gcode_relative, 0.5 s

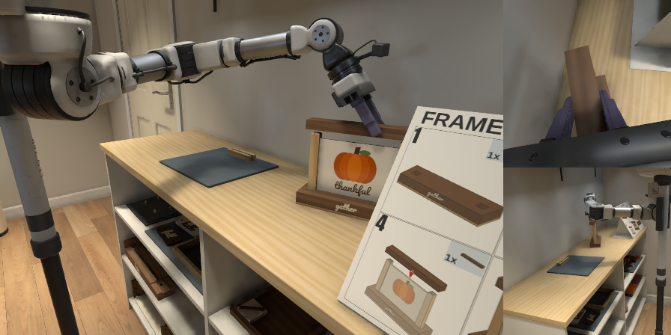R 832 -36 193, 38 -43 -82, -75 -66 0, 38. Base. Camera 395 -586 327, 27 91 -32, 96 -28 0

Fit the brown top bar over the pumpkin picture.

G91 G1 X-6.7 Y-5.9 Z-4.8 A0.0 B-0.1 C0.5 S27.8
